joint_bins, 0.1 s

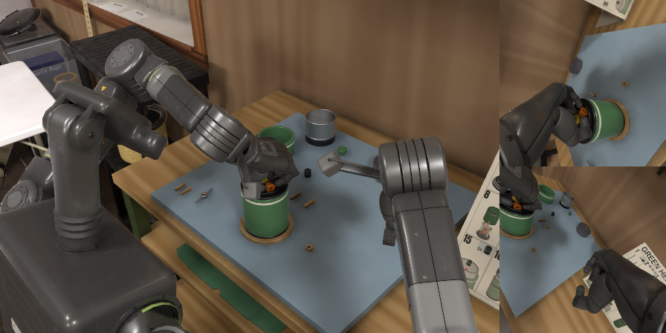R joints 135 70 -84 111 -76 84 -162, 449 -280 186, -1 0 -100, 88 47 -1, 16, tips 17 25 106, 17 69 108, 6 44 74, -10 40 66, -21 39 59. L joints 133 11 -86 111 81 -99 70, 433 -17 133, 13 35 -93, -94 34 0, 9, tips 17 -30 107, 18 -64 108, 7 -43 74, -10 -40 66, -21 -39 59. Torso joints 150. Base. Camera -84 -587 745, 52 62 -59, 74 -67 -6

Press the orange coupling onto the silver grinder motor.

128 128 128 128 128 128 128 43 128 128 128 128 128 128 128 128 128 128 128 128 128 128 128 128 128 128 128 128 128 128 6 128 128 128 128 128 128 128 128 128 128 128 128 128 128 128 128 128 128 128
